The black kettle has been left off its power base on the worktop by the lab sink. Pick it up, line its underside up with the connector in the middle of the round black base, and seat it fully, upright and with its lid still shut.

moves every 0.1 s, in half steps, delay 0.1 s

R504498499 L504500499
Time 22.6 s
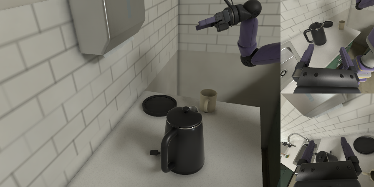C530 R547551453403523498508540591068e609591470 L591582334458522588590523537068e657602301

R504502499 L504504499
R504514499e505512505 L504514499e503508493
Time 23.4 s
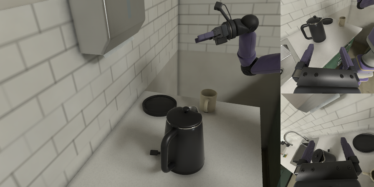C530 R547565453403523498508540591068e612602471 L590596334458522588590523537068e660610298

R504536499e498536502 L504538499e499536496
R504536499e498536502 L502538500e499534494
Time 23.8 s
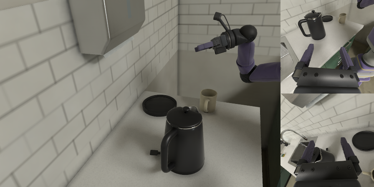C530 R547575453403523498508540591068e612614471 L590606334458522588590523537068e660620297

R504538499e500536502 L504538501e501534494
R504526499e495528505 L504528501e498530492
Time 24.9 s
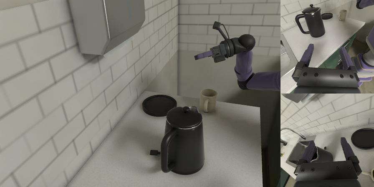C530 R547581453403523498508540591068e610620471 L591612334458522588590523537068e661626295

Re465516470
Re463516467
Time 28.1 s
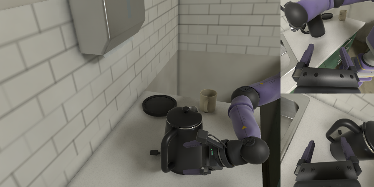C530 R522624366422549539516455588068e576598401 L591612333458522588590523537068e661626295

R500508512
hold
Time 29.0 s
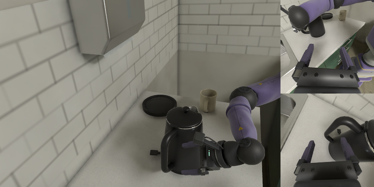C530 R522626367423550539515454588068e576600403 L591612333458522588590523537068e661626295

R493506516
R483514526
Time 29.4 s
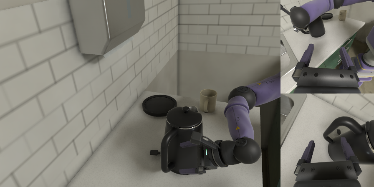C530 R519628371423550539515454588068e575601406 L591612333458522588590523537068e661626295

R453532538
R454532534502498500500
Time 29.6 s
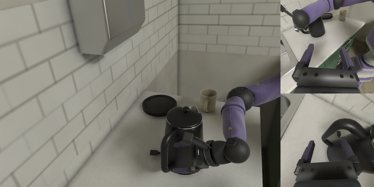C530 R515631374423550539515454588068e575602407 L591612333458522588590523537068e661626295

R464524526509494496500
R475516519515490493500
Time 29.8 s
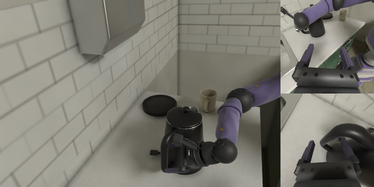C530 R508636378423550540514452587068e575604406 L591612333458522588590523537068e661626295

R484512513515488493500
R490508510513490493478
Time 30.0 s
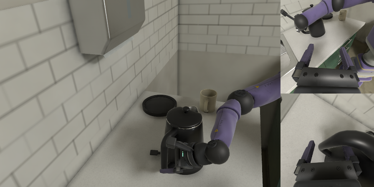C530 R506637379423550540510448585068e575604406 L591612333458522588590523537068e662626295

R492504510509494496500
R496504509
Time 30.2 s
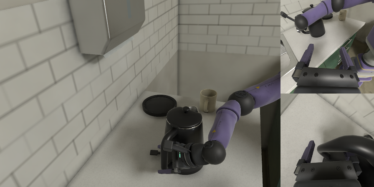C530 R504638380423550539506444582068e576605405 L591612333458522588590523537068e662626295

R501502506500498500500
R503498504
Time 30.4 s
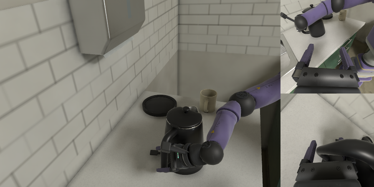C530 R503639381423549540505442581052e576605404 L591612333458522588590523537068e662626295

R503498504502500498493
R503496504
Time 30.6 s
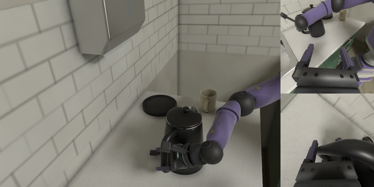C530 R503639381422549539504443582050e576605405 L591612333458522588590523537068e661626295

R505490505
R506482507502500498506
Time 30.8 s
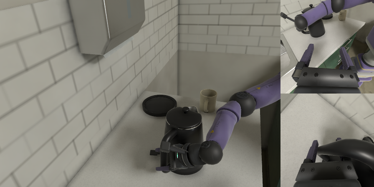C530 R502639380422550539504443582048e576605405 L591612333458522588590523537068e661626295

R507468507503500493500
R511456506
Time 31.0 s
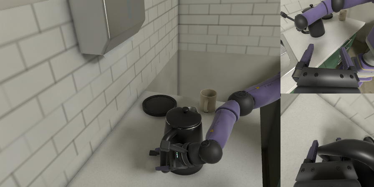C530 R502638380422550538505445583048e576604405 L590612333458522588590523537068e661626295

R511454506506498491500
R509458506
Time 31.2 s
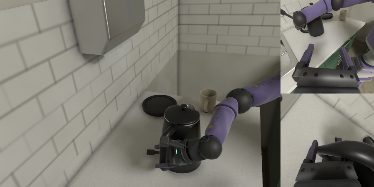C530 R502635380423551537504446584050e575602407 L590612333458522588590523537068e662626295

R511464504507502493500
R511474502
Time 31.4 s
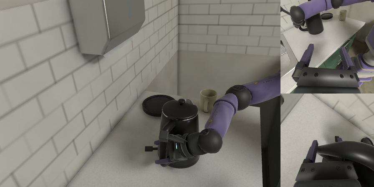C530 R502631381423553536502446584050e574600408 L590612333458522588590523537068e662626295

R511486504507500494500
hold
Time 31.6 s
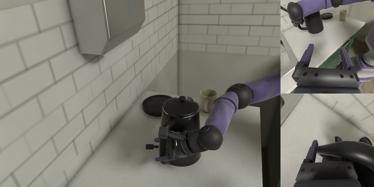C530 R502628380424554536503447584050e574599408 L590612333458522588590523537068e662626295

R509494506511500492500
R509494504513500491500
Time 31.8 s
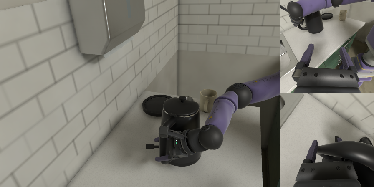C530 R502628380424554536503447585050e574599407 L590612333458522588590523537068e662626295

R511492504511500494500
R511492506511500494500
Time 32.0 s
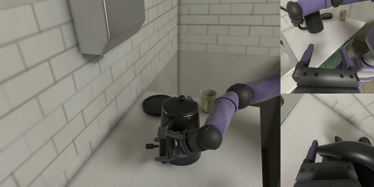C530 R502628380425554537502445584050e575599407 L590612333458522588590523537068e662626295

hold
hold
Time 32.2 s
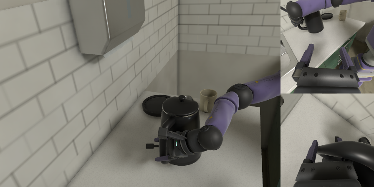C530 R502628380425554538502444583050e575599406 L590612333458522588590523537068e662626295

R511494504509500494500
hold
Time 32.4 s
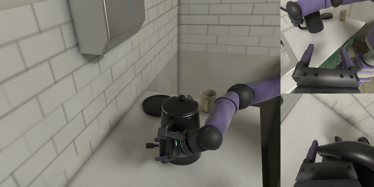C530 R502628380425554538502445583050e575599406 L590612333458522588590523537068e662626295

R510494508
R509492514509498494500
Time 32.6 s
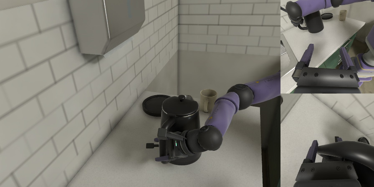C530 R502628380425554538502444583050e575599406 L590612333458522588590523537068e662626295

R509492527
R508490539509498494500
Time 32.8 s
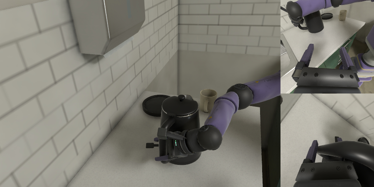C530 R502628382425554538501444583050e574599409 L590612333458522588590523537068e662626295

R505490554507496494500
R501488567507496494500
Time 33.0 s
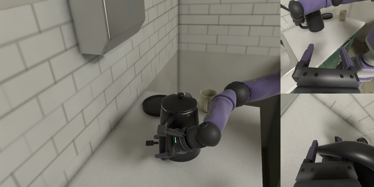C530 R502628385425554537500444583050e573599412 L590612333458522588590523537068e662626295

R500488580509496494492
R498488592
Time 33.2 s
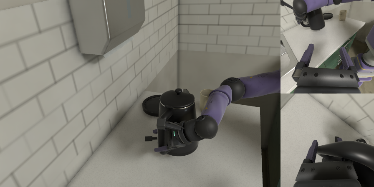C530 R502627391424554536499444583050e573598420 L590612333458522588590523537068e662626295

R497488598509498496500e511494573
R498490600509498496500e516492570
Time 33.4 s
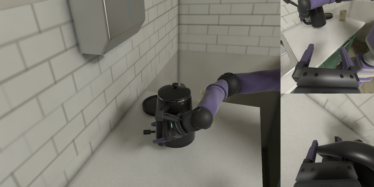C530 R501626401424555535497444583050e573598429 L590612334458522588590523537068e662626295

R498492600509498494500e521494563
R498492600509498494504e524496556
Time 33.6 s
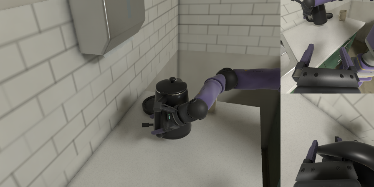C530 R500626413423554533497444583050e575598439 L590612334458522588590523537068e661627295

R498496600511496496500e527496554
R497498598511494496500e528498547
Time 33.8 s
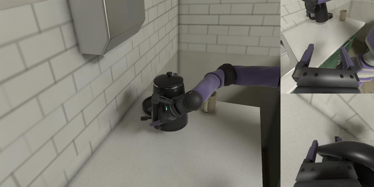C530 R499626424423555532495444583050e578597447 L590612334458522588590523537068e662626295

R499498594509494496500e529498543
R500500590509492496500e528500535
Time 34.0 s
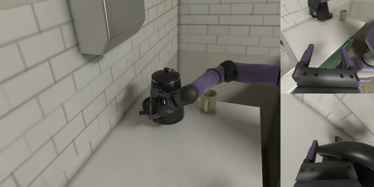C530 R498626435422554530493444582050e582597453 L590612334458522588590523537068e662626295

R501500584509492496500e522500526
R501500575511494496500e518498517
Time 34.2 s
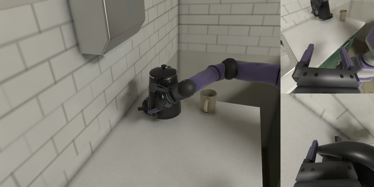C530 R496627448421554527490444582050e587597460 L590612334458522588590523537068e662626295

R501500563511494496500e511502512 Le490500500
R502498553511494496500e505500505 Le494498499
